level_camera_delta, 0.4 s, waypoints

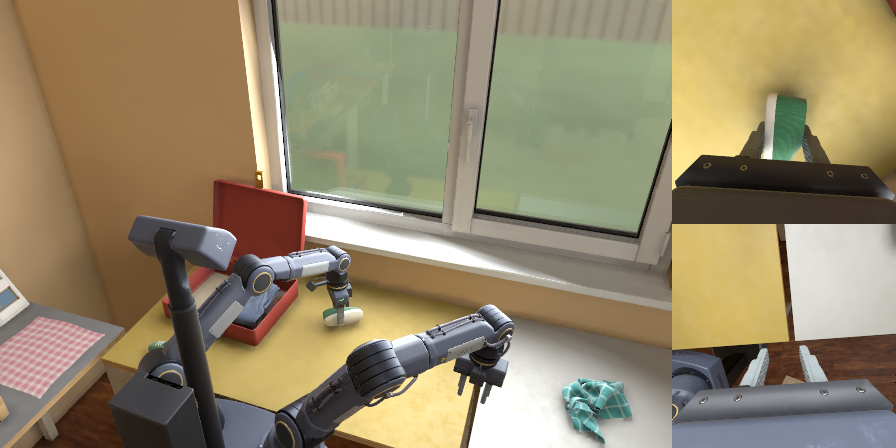R 294 1042 910, -9 100 4, 92 10 -39, 44. L -27 1210 1395, 0 100 -1, -25 1 97, 46. Base. Camera 1245, -2 52 85, 100 3 0

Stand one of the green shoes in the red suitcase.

R500500500 L501496496523517504490 B500500500
